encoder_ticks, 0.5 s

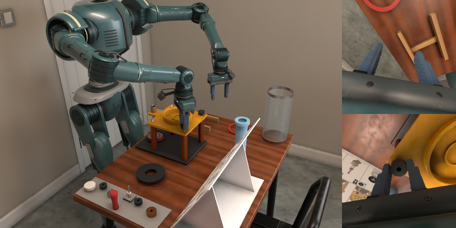R joints 84 24 -104 87 -95 73 -165, 481 -87 183, 0 0 -100, -75 66 0, 29. L joints 88 49 -116 93 -93 62 3, 469 280 152, 0 1 -100, -66 -75 -1, 58. Torso joints 491. Base. Camera 1029 -1023 818, -48 74 -47, 85 53 -4
2999,2318,867,3033,966,2884,174,29,3051,2605,724,3103,988,2759,2087,58,491,0,0,2048

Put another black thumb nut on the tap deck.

2976,2322,884,3029,946,2886,667,16,3051,2604,724,3102,989,2759,2086,58,491,0,0,2048
